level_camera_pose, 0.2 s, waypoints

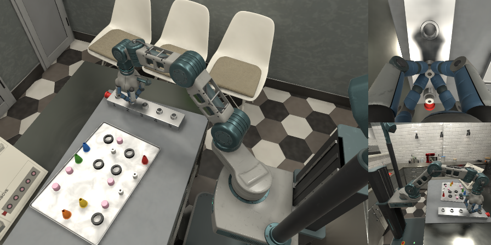R -194 918 834, 0 100 0, -93 0 -38, 14, tips 0 -17 157, 17 0 157, 0 16 157, -16 0 157. Base. Camera 993, 4 79 61, 100 -5 0
R451729458500600500407500462014t500500500i500500500m500500500r500500500 B500500500

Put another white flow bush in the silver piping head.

R451729458500600500407500462000t500501500i499500500m500501500r500500501
